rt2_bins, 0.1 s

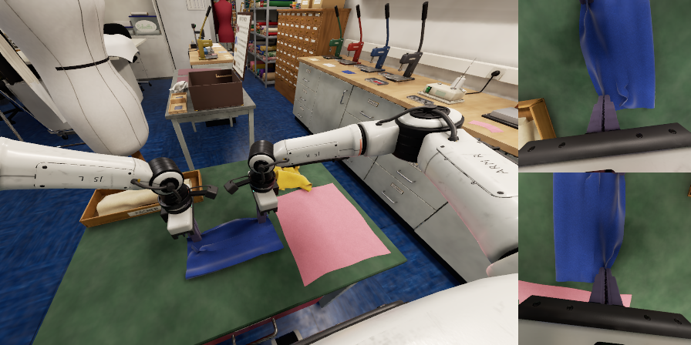R 449 -125 793, 0 0 -100, 100 -1 0, 3. L 447 83 793, 0 -1 -100, -100 1 0, 2. Base. Head -17 43. Camera 148 -25 1297, 70 -22 -68, -30 -95 0

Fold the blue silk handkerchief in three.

0 128 128 128 128 128 128 246 128 128 128 128 128 128 255 128 128 128 128 128
